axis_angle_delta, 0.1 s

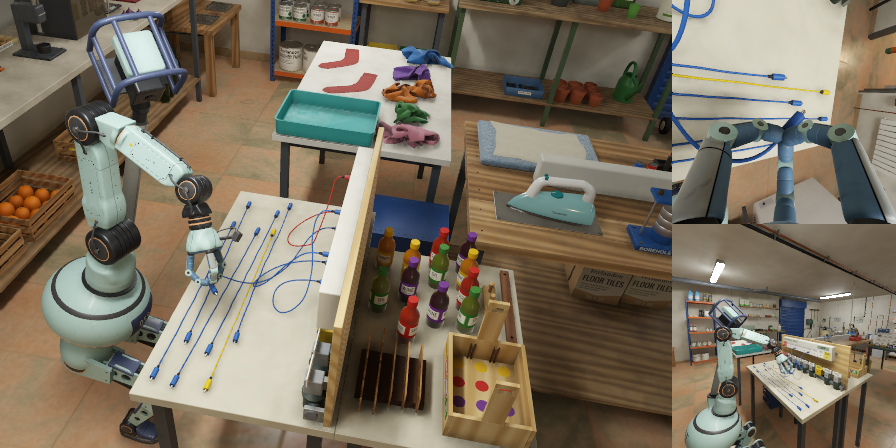R 366 -192 132, 30 -47 -83, -41 -85 34, 0, tips 0 -9 133, 4 3 130, -8 7 134. Base. Camera 792 -1214 1165, -9 79 -60, 98 17 8

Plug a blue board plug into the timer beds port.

position: -0.9 5.4 2.4; rotation: 0.13 -0.12 0.98 11.3; gripper: 1.0; thumb: 0.0 1.7 -1.4; index: -1.6 -1.0 -1.6; middle: 2.2 -1.5 -2.3
base: 0.0 0.0 0.0
